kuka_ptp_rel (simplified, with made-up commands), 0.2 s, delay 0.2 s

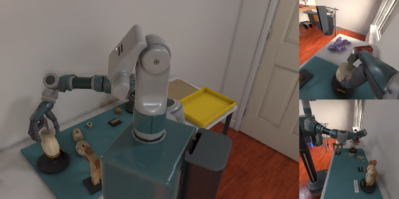R joints 75 42 -78 65 125 -80 -47, 562 -148 173, -41 16 -90, 31 95 3, 66, tips 15 6 124, 24 87 126, 6 87 126, -10 41 60, -22 40 54. Torso joints 726. Base. Camera -131 436 891, 33 -78 -54, -90 -42 5

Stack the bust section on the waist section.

PTP_REL {A1 0.37, A2 0.25, A3 0.19, A4 0.53, A5 0.01, A6 -0.23, A7 0.59}
GRIP(78.2)
SET_ring({ring_x 0.1, ring_y 0.1, ring_z 1.0})
SET_little({little_x 0.4, little_y -0.2, little_z 2.2})
